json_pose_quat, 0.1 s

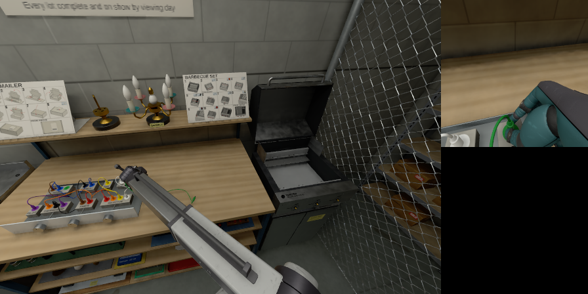R 810 520 66, 24 53 -81, 81 -57 -13, 0, tips 12 40 123, 17 60 122, 7 33 71, -8 29 64, -17 31 57. Base. Camera 38 153 825, 77 -18 -61, -23 -97 0
{"arm": {"position": [0.810, 0.520, 0.066], "rotation": [0.194, -0.855, -0.418, -0.235], "gripper": 0.000, "thumb": [0.012, 0.040, 0.123], "index": [0.017, 0.060, 0.122], "middle": [0.007, 0.033, 0.071], "ring": [-0.008, 0.029, 0.064], "little": [-0.017, 0.031, 0.057]}, "base": [0.000, 0.000, 0.000]}

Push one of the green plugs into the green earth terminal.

{"arm": {"position": [0.809, 0.520, 0.061], "rotation": [0.193, -0.856, -0.419, -0.235], "thumb": [0.015, 0.054, 0.117], "index": [0.018, 0.050, 0.119], "middle": [0.007, 0.033, 0.070], "ring": [-0.009, 0.029, 0.064], "little": [-0.017, 0.031, 0.058]}}
